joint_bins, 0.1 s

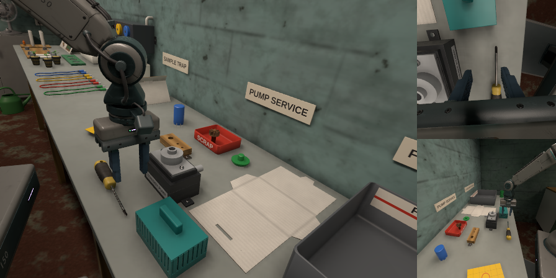R joints -3 5 -12 124 2 51 62, 420 -51 97, -1 0 -100, -95 -32 0, 46. Torso joints 407. Base. Camera 403 -480 400, 35 82 -46, 93 -35 10

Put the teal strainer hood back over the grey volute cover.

134 135 124 118 129 132 117 101 128 128 128 128
